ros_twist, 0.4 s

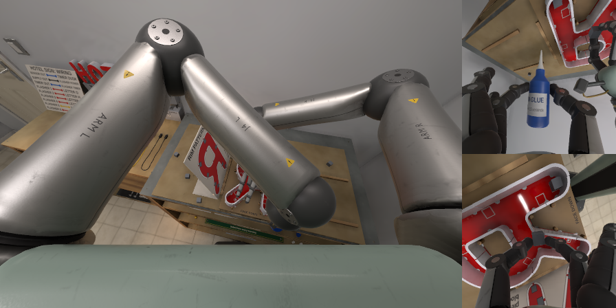R 415 -102 103, -20 -6 -98, -81 57 13, 18, tips 0 -19 145, 23 100 132, 0 17 146, -23 96 135. L 318 -206 249, 45 -43 -78, 70 72 1, 27, tips 0 24 144, 23 -78 145, 0 -21 146, -23 -78 145. Base. Head 0 55. Camera 127 -2 727, 57 0 -82, 0 -100 0

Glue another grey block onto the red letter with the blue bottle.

right_twist: {linear: {x: -0.098, y: 0.175, z: -0.010}, angular: {x: -0.03, y: 0.09, z: -0.78}}
right_gripper: {position: 0.015}
right_thumb: {thumb_x: 0.000, thumb_y: 0.000, thumb_z: 0.000}
right_index: {index_x: 0.000, index_y: 0.000, index_z: 0.000}
right_middle: {middle_x: 0.000, middle_y: 0.000, middle_z: 0.000}
right_ring: {ring_x: 0.000, ring_y: 0.000, ring_z: 0.000}
left_twist: {linear: {x: 0.000, y: 0.001, z: 0.000}, angular: {x: 0.00, y: 0.00, z: 0.00}}
left_gripper: {position: 0.012}
left_thumb: {thumb_x: 0.000, thumb_y: 0.000, thumb_z: 0.000}
left_index: {index_x: 0.000, index_y: 0.000, index_z: 0.000}
left_middle: {middle_x: 0.000, middle_y: 0.000, middle_z: 0.000}
left_ring: {ring_x: 0.000, ring_y: 0.000, ring_z: 0.000}
cmd_vel: {linear: {x: 0.000, y: 0.000}, angular: {z: 0.000}}
head: {pan: 0.00, tilt: 0.00}
